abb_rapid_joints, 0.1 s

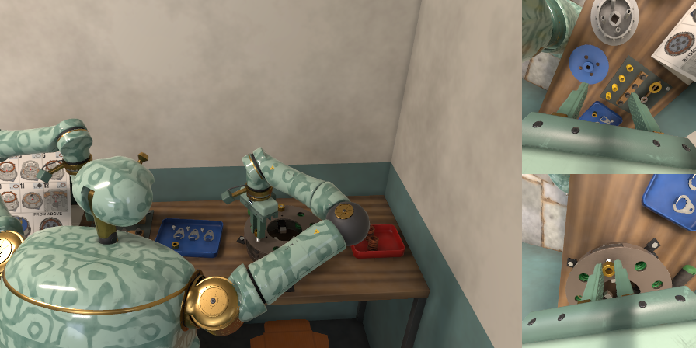R joints 139 50 -109 114 -102 106 -113, 484 -224 128, 0 0 -100, 65 76 0, 18. L joints 138 53 -81 131 -98 127 -12, 359 200 205, 0 0 -100, 77 64 0, 66. Torso joints 170. Base. Camera -513 -494 991, 81 22 -55, 27 -96 2
T_ROB_R: MoveAbsJ [139.5,49.6,-109.0,114.0,-102.3,106.3,-112.7], vmax, fine, tool0;
T_ROB_R: g_MoveTo 18.2;
T_ROB_L: MoveAbsJ [138.5,53.3,-81.3,131.3,-98.1,126.8,-11.8], vmax, fine, tool0;
T_ROB_L: g_MoveTo 66.5;
Set_torso [169.6];
Set_base [0.0,0.0,0.0];

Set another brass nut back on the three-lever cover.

T_ROB_R: MoveAbsJ [139.2,49.8,-109.0,114.3,-102.5,106.0,-112.5], vmax, fine, tool0;
T_ROB_R: g_MoveTo 0.1;
